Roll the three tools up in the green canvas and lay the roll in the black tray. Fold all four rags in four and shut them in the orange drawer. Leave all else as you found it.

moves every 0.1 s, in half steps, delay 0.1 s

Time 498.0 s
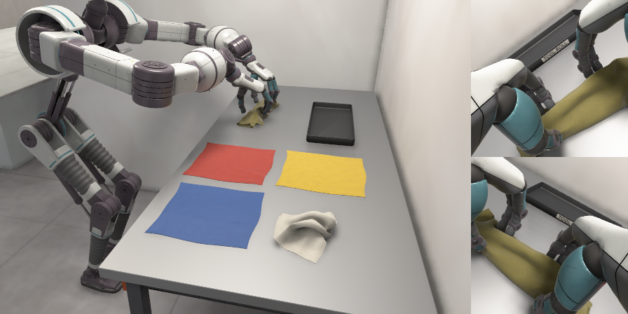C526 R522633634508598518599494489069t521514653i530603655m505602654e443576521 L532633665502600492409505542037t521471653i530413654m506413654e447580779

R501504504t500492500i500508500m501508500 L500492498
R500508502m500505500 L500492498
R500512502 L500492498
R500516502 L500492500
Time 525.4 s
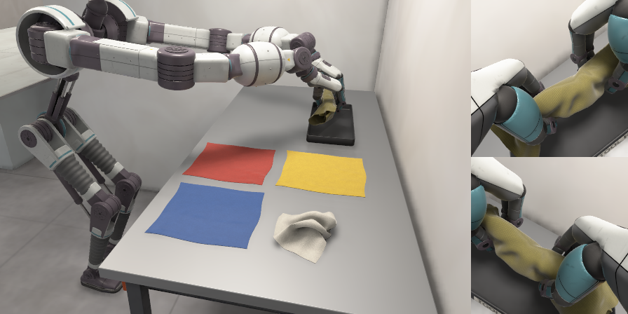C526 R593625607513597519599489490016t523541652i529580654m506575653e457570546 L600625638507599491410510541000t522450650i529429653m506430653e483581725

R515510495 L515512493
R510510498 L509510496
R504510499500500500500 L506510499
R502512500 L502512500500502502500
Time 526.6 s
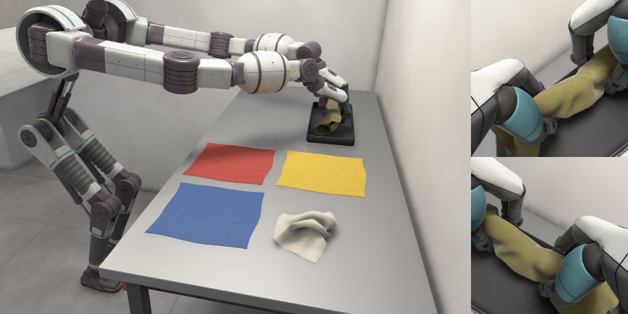C526 R597634606510597520599492490016t523541652i529580654m506575653e459576554 L604634636504600492409507542000t522450650i529429653m506430653e484584717

hold
R498500500
hold
L498498500
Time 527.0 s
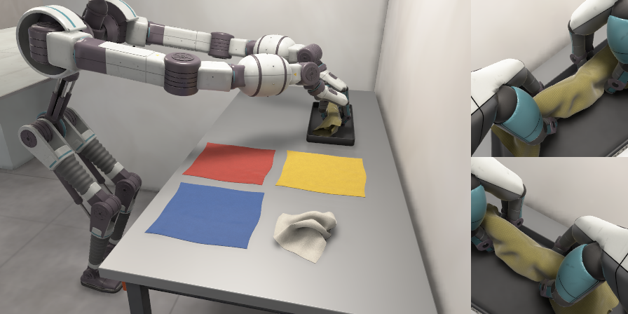C526 R597637606509597521599493490016t523541652i529580654m506575653e459577556 L604637636502600493409505542000t522450650i529429653m506430653e485584716

hold
hold
hold
R498494500
R498494500
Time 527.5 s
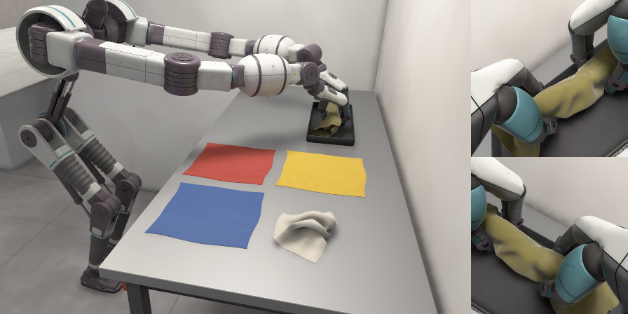C526 R597637606509597521599493490016t523541652i529580654m506575653e459577555 L604637636502600493409505542000t522450650i529429653m506430653e485584716

R498496500500500500500
hold
hold
R500496500
hold
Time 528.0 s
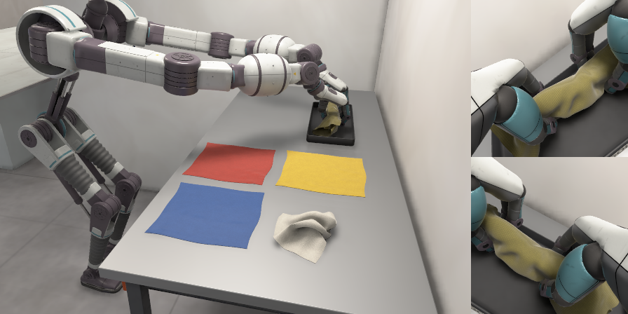C526 R597637606509597521599493489016t523541652i529580654m506575653e459577555 L604637636502600493409505542000t522450650i529429653m506430653e485584716

hold
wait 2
R498500500500498500500 L500502500500502502500t500496499
R498502500500498502500t499508498i500491498 L500506500t500497499i500504499
R498504500t499507498i500492498 L500506500501500504500t500500501i500502500m500499501
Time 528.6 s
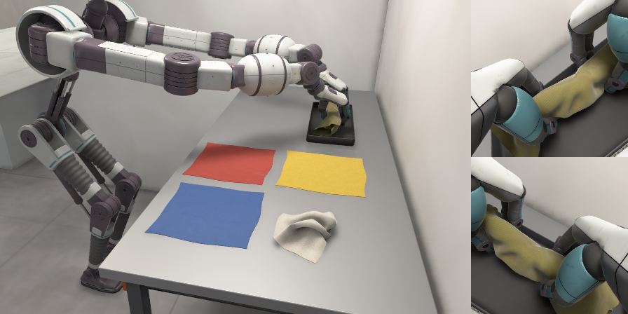C526 R597637606508597521599494490016t523541652i529580654m506575653e459577556 L604637636502600493409505542000t522450651i529430653m506430653e485584715

R498504500501500504500t499506499i500493499m500501500 L500506500t500505502i501499501m500497502
R498504500t499504499i500494499 L500502498501500504500t499507502i501497501m500496501
Rt499498501i500498500m500504501 L500502500t499507502i500496501
R498500500500498502500t499495501i501501500m500506502 Lt500507501i500495500m500496500
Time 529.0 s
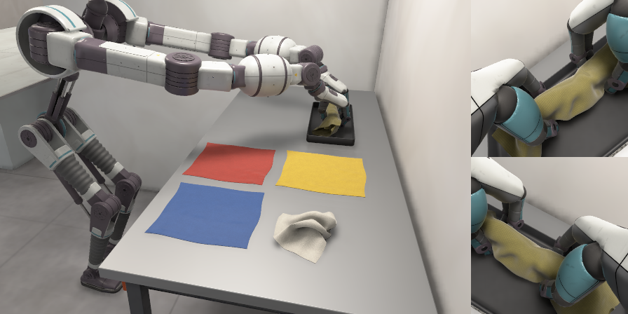C526 R597638606506598521599496489017t522540652i529580655m506575653e459578557 L604639636499600493409502542010t521457653i530427655m506426654e485584714

Rt499495501m500506502 Lt500505500
Rt499497500m500506502
Ri500498499m500506501 Lt500501499
Rt500499499i500500499m500508501 Lt500502499i500498500m500498500
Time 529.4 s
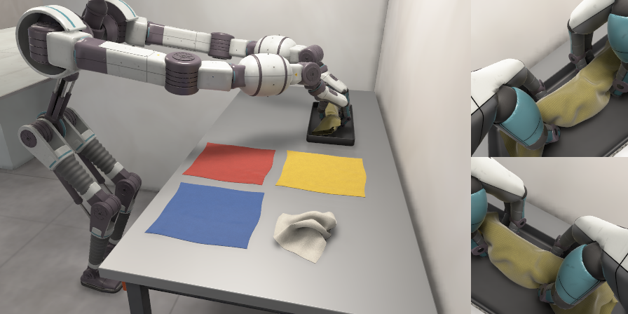C526 R597638606505598521599497490029t521532654i530583655m506579654e459578558 L604639636499600493409502542021t521464653i530422655m506423654e485584713

R500502498m500508501
Li500498500m500498500
Rt500499500i499502500m500507502 Lt500502500i500497500m500497500
Lt500501500i500498500
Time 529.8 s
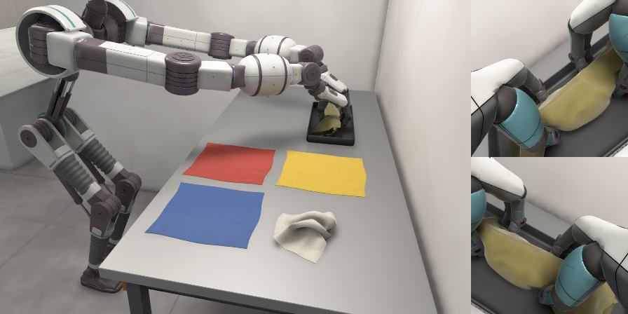C526 R597638606505598521599497490034t521530653i530584654m506585654e459578558 L604639636499600493409502542025t521466653i530420655m506421654e485584713

R500502500t500498500i499503500m500507502 Lt500502500i500498500m500497500
Rt500498500i500503500m500507501 Lt501502500i500498500m500497500
L500502500t501502500m500497500
R498504500t500497500i501503500m500507501 Lt501504500i500497500m500496500
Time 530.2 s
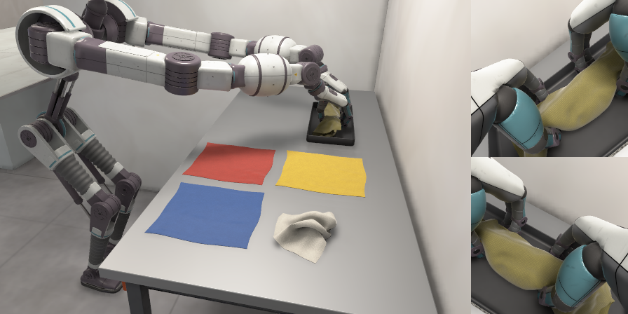C526 R597638606505598521599497490041t521528653i529589655m506590655e459577558 L604638636499600493409502542032t521469653i530417655m506417654e485584713

Ri501503500
Lt500501500
Rt500498500i500502499m500505500 Lt500501500i500498500m500498500
Rt501498500i500502499 Li500497500m500497500
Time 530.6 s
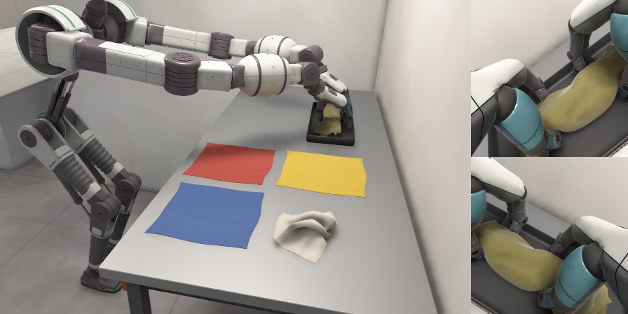C526 R596638606506598521599497490047t521526653i530592655m506593655e459578557 L604639636499600493409502542037t522472653i530414655m506414654e485584713

Rt501497500i500502499m500505500
Rt500497500i500503500m499505501 L500500500t500503500i500496500m500497500
R498502500m499504501
Ri499501501 Lm500498500
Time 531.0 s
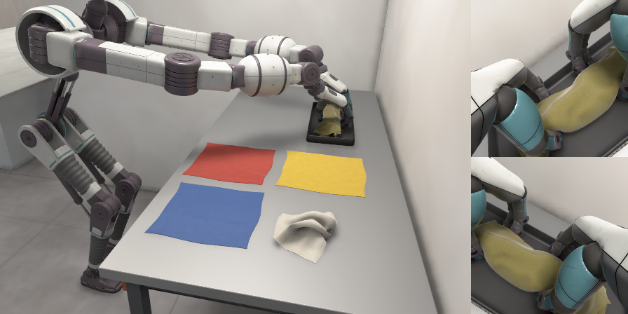C526 R596638606505598521599497490053t521523653i530596654m506597654e459578557 L604639636499600493409502542043t522474653i530410655m506410654e485584713

Rt500497500i500501501m500503501 Li500499500m500498500
Lt500503500i500498500m500497500
hold
Ri500499500
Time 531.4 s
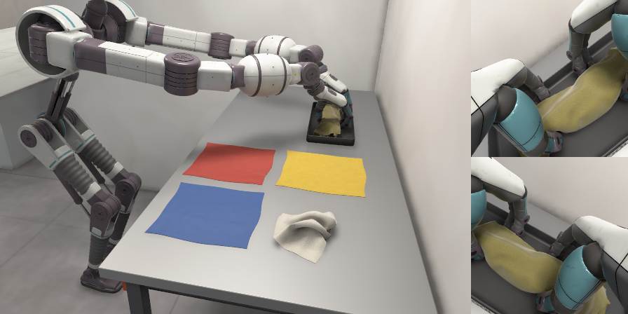C526 R596638606506598521599497490057t521520653i530597655m506598655e459578557 L604639636499600493409502542049t522477653i530408655m506407654e485584713

Rt500498500i500501500m500504501 Lt500502500i500498500m500499500
Rt500497500 Lt500503501i500497500m500498500
Rt500498500 Lt500502500m500498500
R500504502m500503500
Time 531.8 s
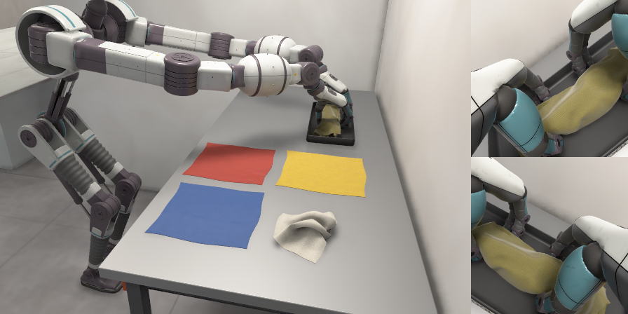C526 R596638606506598521599497490060t521518653i530598655m506599655e459578556 L604639636499600493409502542054t521480653i530405655m506405654e485584713

Rt500498500i500501500m500504500 Li500499500m500498500
Rt500497500i500502500m500505500 Lt500502500i500498500m500497500
Ri500502500 L500500500
hold
R498502500t500499500i500502499m500503500 Lt500501500i500499500
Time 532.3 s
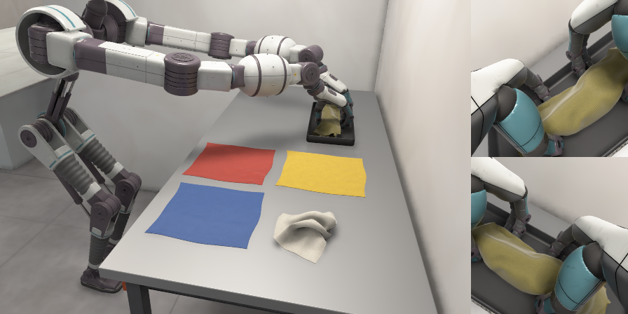C526 R596638606506598521599497490065t521515653i530600655m506603654e459578557 L604639636499600493409502542058t521481653i530403655m506402654e485584713

Rt501498500i500503499m500504500 L500502500t500503500i500497500m500498500
Ri500502500 Lt500503500
hold
Rt500498500i500502501m500502501 Lm500499500
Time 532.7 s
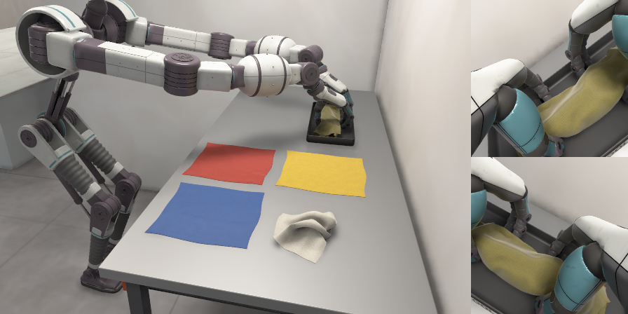C526 R596638606505598521599497490070t521514653i530603654m506605654e459578556 L603639636499600493409502542063t521484653i530400655m506400654e485584714

Rt500497500i500502500m500503501 Lt500503500i500497500m500497500
Rm500502501
hold
Rt500498500i500502500m500502500 Lm500499500
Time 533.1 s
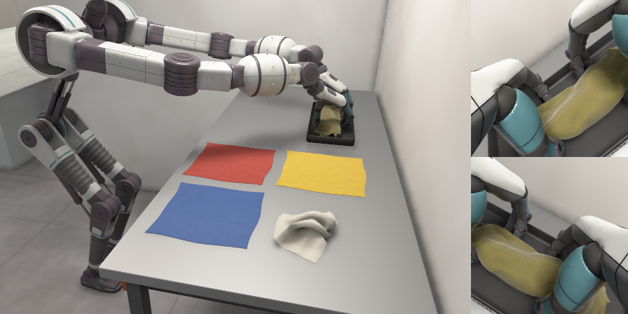C526 R596638606506598521599497490074t521511653i530604655m506606655e459578556 L603639636499600493409502542069t521487653i530398655m505398654e485584714

Rt500498500i500503500m500504500 Lt501502500i500497500m500497500
Rt500498500
L500500500t500501500
Rt500499500 Lt500501500
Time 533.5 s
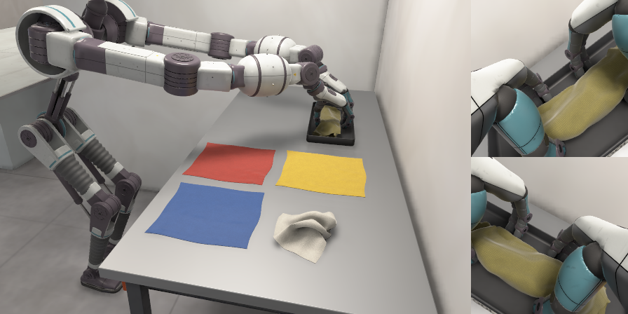C526 R596638606506598521599497490078t521509653i530607654m506609654e459578556 L603639636499600493409502542074t522489653i530395655m505395654e485584714

R500500500e502490500 L500496500
R500494500t500499500e502490498 L500492500t500501500m500499500
R500486498e501490496 L500486502
R500480498t500499500i500501500m500499500 L500482502t500501500i499499500
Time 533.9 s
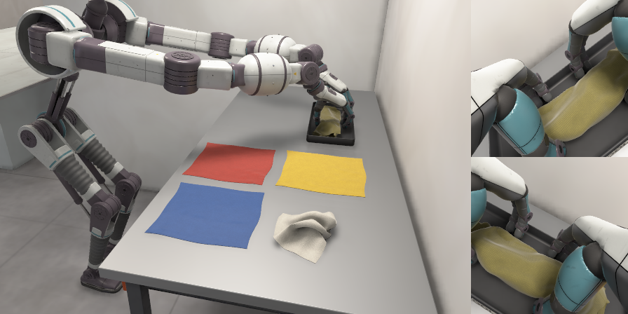C526 R596637606505598521599497490080t521509653i530607654m506610655e459576556 L603638636499600493409502542075t522490653i530395655m505394654e485584714

R500472498t500499500 L500472502
R498468498t500498500i500502500 L500468502t500501500i500498500m500499500
R499466496t500499500 L502466502
R499464496t500499500m500501500 L500464502t500501500m500498500
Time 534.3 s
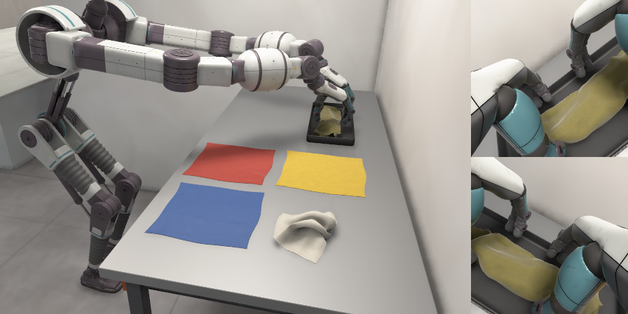C526 R595631606505598522599497490081t521507653i530609655m506609655e459574554 L604632637499600493409502542077t521491653i530393655m505394654e485582715

R499464496t500499500 L500464502t500501500
R499464494 L500464502t500502500i500499500
R499468494t500499500 L500466502t500501500
R499470494 L501468504
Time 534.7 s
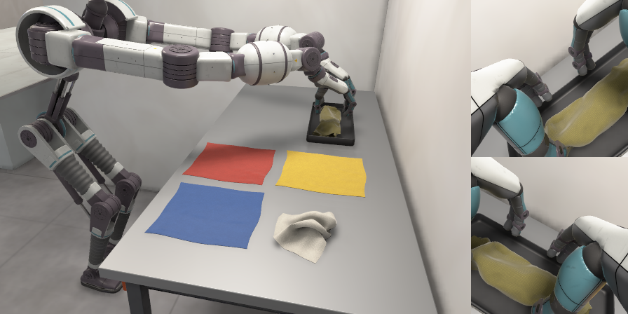C526 R595624605505598522599497490083t521507653i530609655m506610655e459571553 L604625637499600493409502542079t521492653i530392655m505392654e486579715

R497472492498500500500 L501472506
R492472489496500499500e497476482 L498476509e500482510
R485474484494500499500 L494476513
R478476480 L491474520500500498500
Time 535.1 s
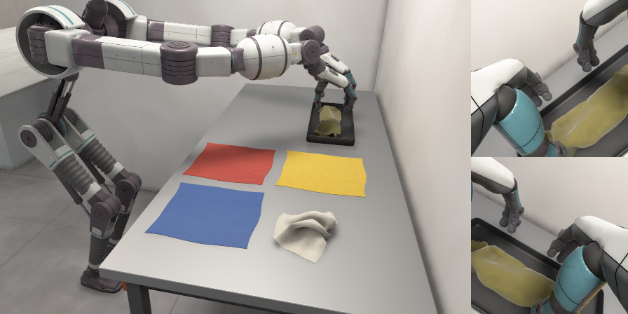C526 R594618603506598520599496490083t521506653i530609655m506610655e459567550 L603619639499600493409502542079t521492653i530392655m505392654e486576716

R473478472496500501500 L488474525
R468476469496500501500t500501500m500499500 L487476531
R463474464494500501500 L486474533
R458478459494500501500i500499500m500500499 L483476538500500498500
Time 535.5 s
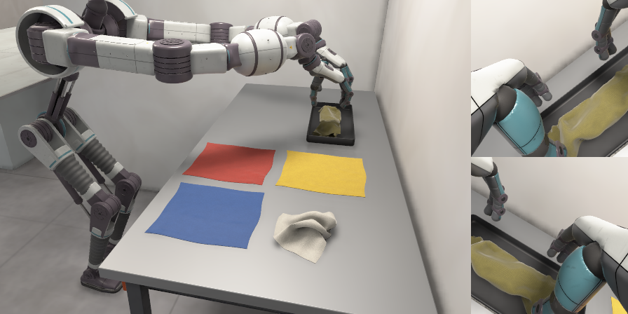C526 R588613597506598516599495490083t521507653i530609655m506610655e455564541 L601614644500600493409503542079t521492653i530392655m505392654e485574722

R453478456496500501500m500499500e470480436 L479476540
R451478452496500501500e465478433 L478478545
R448476451496500501500 L478476547
R446480447494500503500t500501500 L476476547
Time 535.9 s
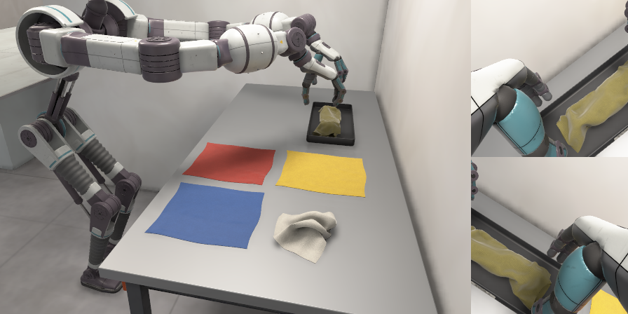C526 R579608587507599512599494489081t521507653i530609654m506609655e449560528 L597609653502600493409505542079t521492653i530392655m505392654e481573732

R443478445 L476476549498500500500e477488553
R446478449496500503500 L476480547
R465486466 L485486531500500500500
L494496511
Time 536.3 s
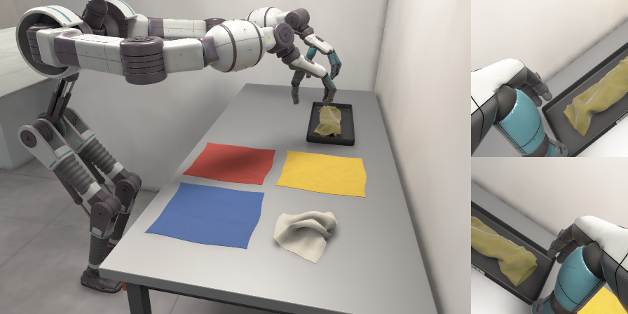C526 R567604577507599509599494489081t521508653i530609654m506609655e440557514 L592604662502600492409505542079t521492653i530392655m505392654e477572743

R502504500
hold
L502500500
hold
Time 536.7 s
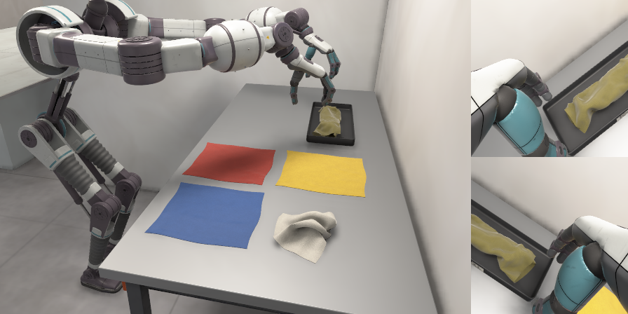C526 R567605576506599509599495489081t521508653i530609654m506609655e439557513 L592604663502600493409505542079t521492653i530392655m505392654e476572744

R498496498
L498496500
R500500500 L500498500
hold
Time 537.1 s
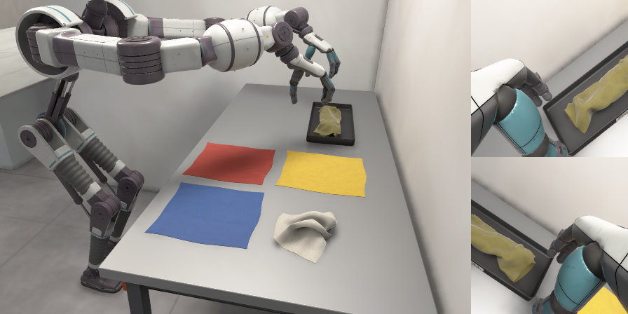C526 R567604576506599509599495489081t521508653i530609654m506609655e439557513 L591603663502600493409505542079t521492653i530392655m505392654e476572744

hold
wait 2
B500497500
B500493500
B499490500
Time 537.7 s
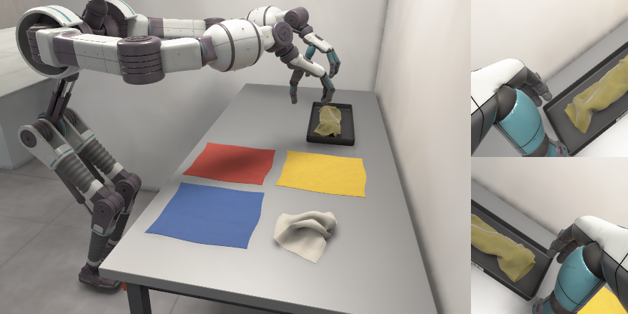C526 R567604576506599509599495489081t521508653i530609654m506609655e439557512 L592604663502600492409505542079t521492653i530392655m505392654e476571744

B499486500
B499483500
B499479500
B498476500
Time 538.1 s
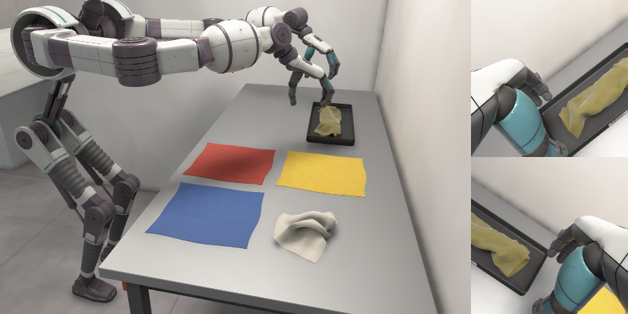C526 R565604570506599509599495489081t521508653i530609654m506609655e437557507 L590603657502600492409505542079t521492653i530392655m505392654e475572739

B498473500
B498471500
B498468500
B498466500
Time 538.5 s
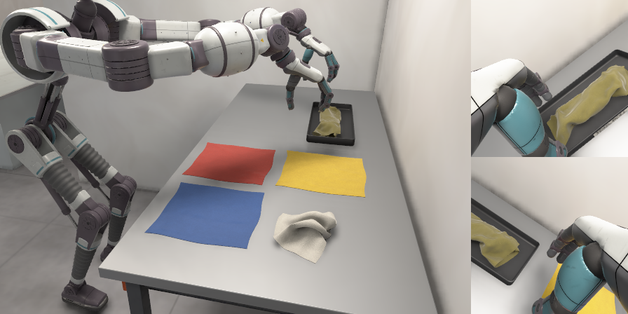C526 R561604559506599509599495489081t521508653i530609654m506609655e434557497 L586603646502600493409505542079t521492653i530392655m505392654e471572728

B497464500
B497463500
B497461500
B498460500
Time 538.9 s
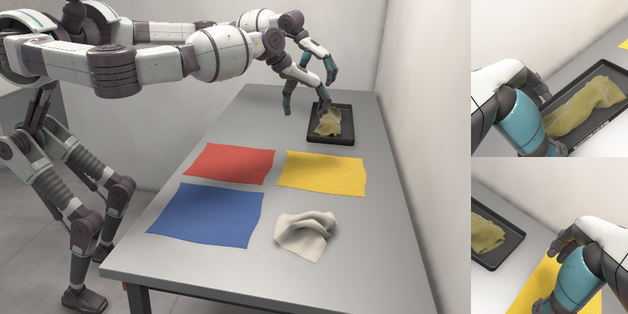C526 R556604544506599509599495489081t521508653i530609654m506609655e429557483 L581603631502600493409505542079t521492653i530392655m505392654e467572714

B498459500
B497459500
B497459500
B497460500
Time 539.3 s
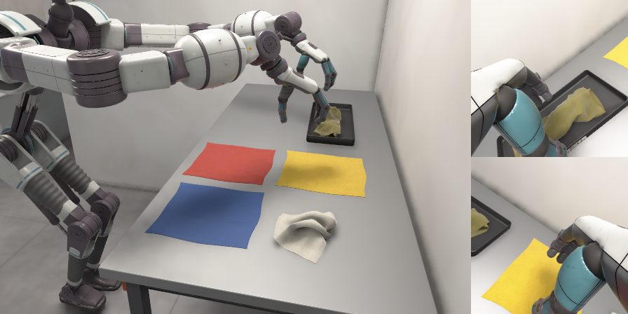C526 R551604528506599509599495489081t521508653i530609654m506609655e424557467 L576604615502600493409505542079t521492653i530392655m505392654e462571698

B497460500
B497461500
B498462500
B498464500
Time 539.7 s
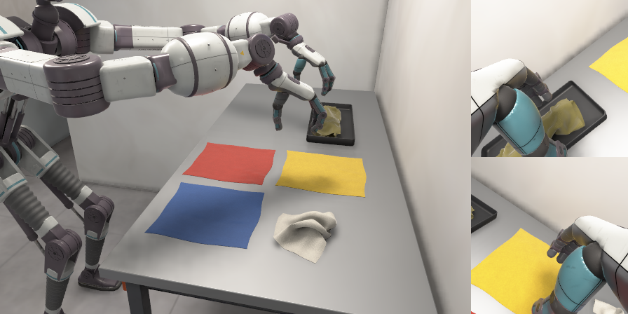C526 R546604512506599509599495489081t521508653i530609654m506609655e419557451 L571603599502600493409505542079t521492653i530392655m505392654e456571682

B498466500
B498469500
B498471500
B498474500
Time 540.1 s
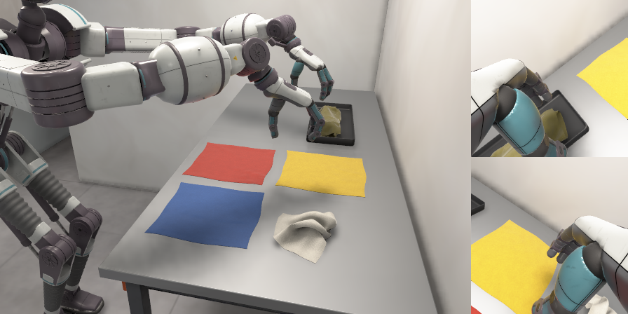C526 R542604499506599509599495489081t521508653i530609654m506609655e415557437 L567603586502600493409505542079t521492653i530392655m505392654e452571669

B498477500
B499480500
B499483500
B499486500
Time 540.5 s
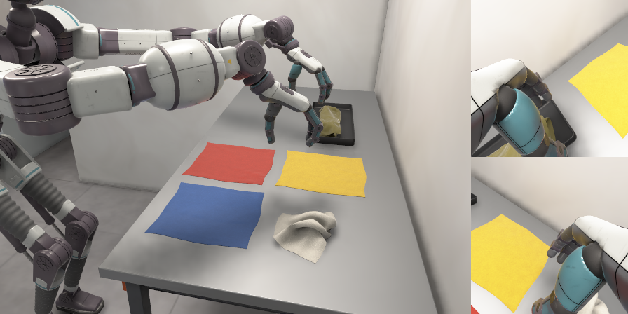C526 R539604490506599509599495489081t521508653i530609654m506609655e411557428 L564603577502600493409505542079t521492653i530392655m505392654e449571659

B499490500
B500494500
hold
hold
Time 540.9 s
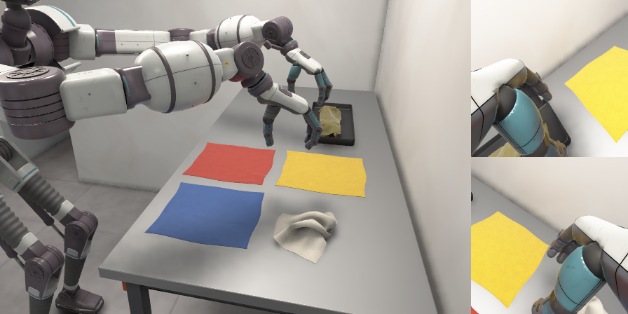C526 R538604487506599509599495489081t521508653i530609654m506609655e410557424 L563603574502600493409505542079t521492653i530392655m505392654e448571655

hold
hold
hold
hold
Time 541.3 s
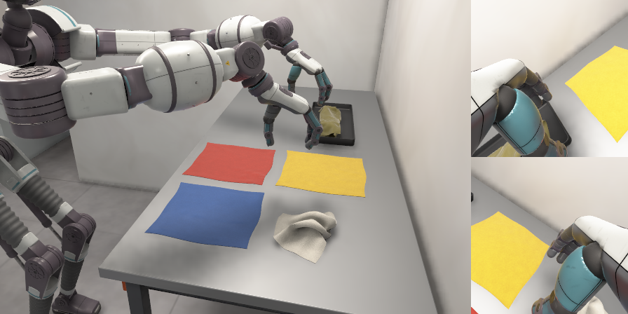C526 R538604487506599509599495489081t521508653i530609654m506609655e410557424 L563603574502600493409505542079t521492653i530392655m505392654e448572655

hold
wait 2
Lt500501500i499499500m500501500
Lt500506501i498493501m500513497
Lt500513500i495487500m501541476
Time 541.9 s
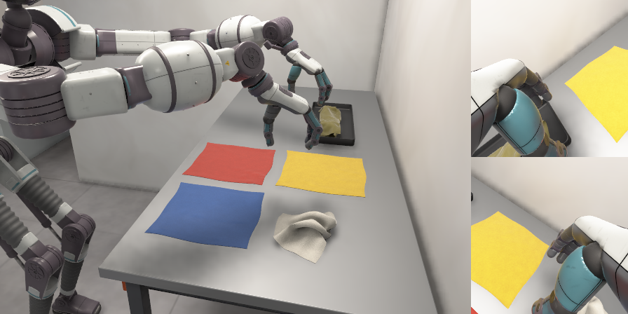C526 R538604487506599509599495489081t521508653i530609654m506609655e410557424 L563603574502600493409505542080t521492653i530392655m505392654e448572655

Lt500518499i493486499m502549453
Lt500515498i494486497m503535451
Li497492498m502513469
Li499496499
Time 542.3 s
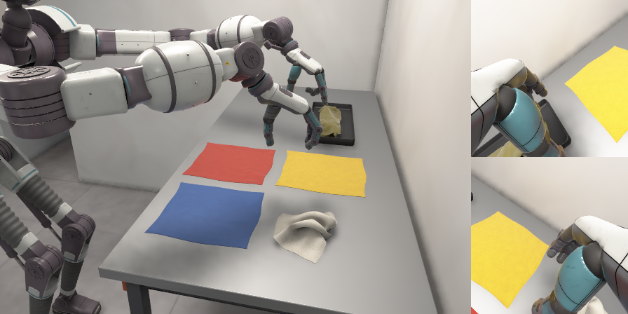C526 R538604487506599509599495489081t521508653i530609654m506609655e410557424 L563603574502600493409505542081t521511653i523374654m508443610e448572655

Lm500501493
Lm500500494
Rt500499500i499501500m500499500
Rt500495501i497506501m500484495
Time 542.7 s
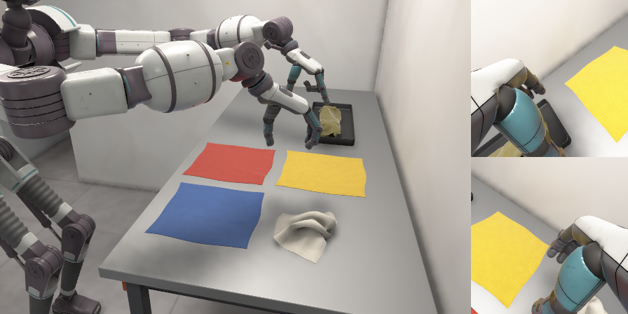C526 R538604487506599509599495489081t521508653i530609654m506609655e410557424 L563603574502600493409505542085t521513652i522370653m508446594e448572655

Rt500487501i495510501m501458476
Rt500485500i493516499m502452454
Rt500485498i494510499m502467451
Ri496509498
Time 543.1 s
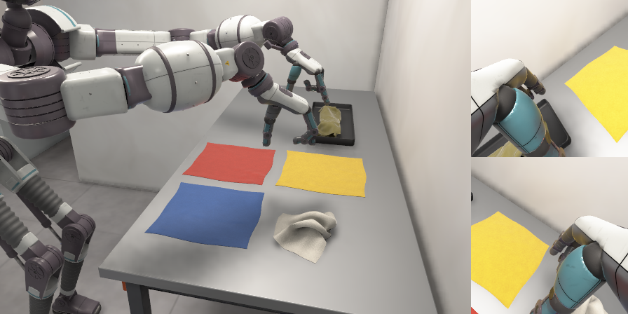C526 R538604487506599509599495489078t521495654i525621655m507567629e410557424 L563603574502600493409505542085t521513652i522370653m508446593e448572655

Ri499504499m501496488
Rm500499493
hold
R506504501t500502501i500498501 L504504491t500498501i500503501
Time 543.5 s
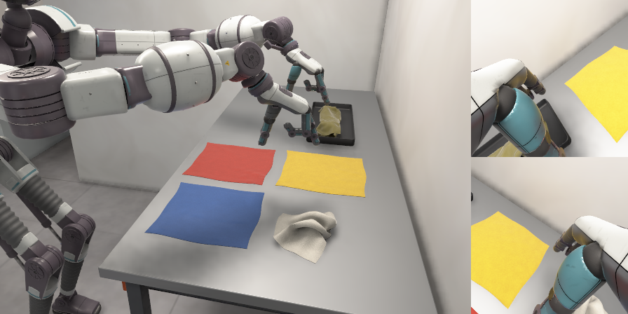C526 R538604487506599509599495489084t521487652i522629653m508554597e410557424 L563603574502600493409505542085t521513652i522370653m508446593e448572655

R519512503498502500500 L510512478500498500500
R529520503498504502500t500505501i500495501 L516520467502496502500t500495501
R535524502498504502500 L518524464502494502500t500499500
R533522502498504502500 L517522462502496502500t500493502i500507502m500500499
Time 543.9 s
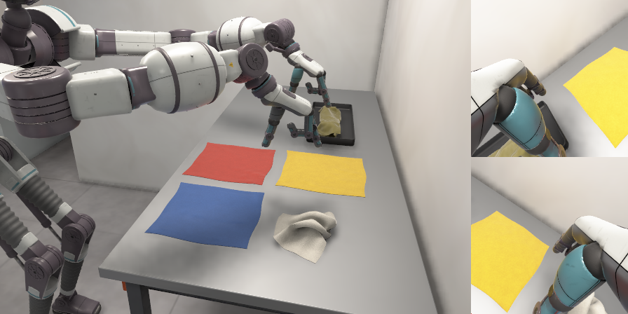C526 R541606487505600509599496488080t521489652i522625654m508554593e412558427 L565605570502600493409504541081t521511653i522373654m508446593e449572651

R529520503t500503501i499501500 L514522467502496500500t500499500i499501500m500500501
R527518503496502501500t501505502i500499501m500500498 L512518467502496500500t500496500i499502500m500500501
R527520501496504501500t500499500i500503499m500500499 L513520469502494500500i500503500
R525520504t500501499i500499499 L514520467502496500500t500496500i500506500
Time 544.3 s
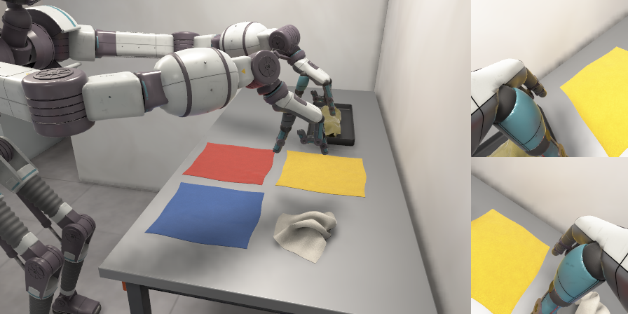C526 R547611488503600507599498486073t521494654i521620656m508554593e417560433 L568610563501600494407503538075t521507654i521376654m508446593e453573643

R525522502498504500500t500503499i500500499m500500501 L515522471502496500500t500495500i500505500
R525520504498504500500t500508499i500498498e518500529 L513520471502496500500t500495500i500504500
R523520504496504501500t500504500i500498498 L512520475502494500500t500496500i500505500
R521518504t500504500i500497498 L510520476502496500500t500496500i500505500
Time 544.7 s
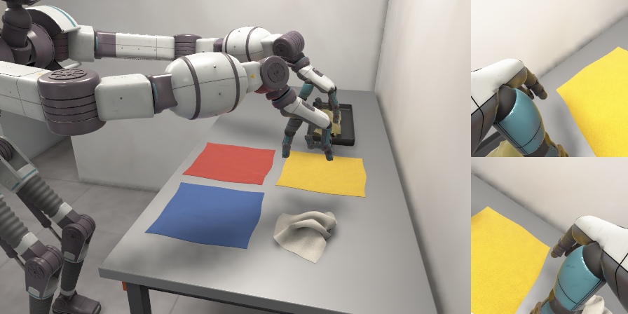C526 R553615488502600506599499483066t522498653i522615657m508554593e421561439 L571614557500600496406502535066t521501653i521383655m508446593e455574636

R519520503498502500500t500505500i500500499 L510520478502496502500t500496500i500505500
R518520501498504502500i500498500 L510520476502496502500t500496500i500505500
R518520501t500504500i500495500 L508520478502494500500t500496500i500505500e509496474
R517520503498504500500t500504500 L507522480502496500500t500496500i500505500
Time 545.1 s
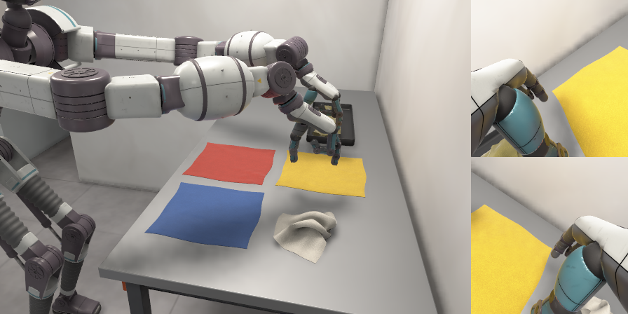C526 R557619489501600504598500482058t522504653i522613655m508554593e424563445 L573618552499600497405500532058t521496653i521390655m508446593e457575630

R513520504496504501500t500504500i500496500 L507520484502496500500t500496500i500504500
R511520502t500504500i500495500 L505522485502496500500t500496500i500505500
R513520502496502501500t500504500 L505520485502496500500t500496500i500504500
R510520500498504502500t500504500i500495500 L506520489502496502500t500496500i500505500
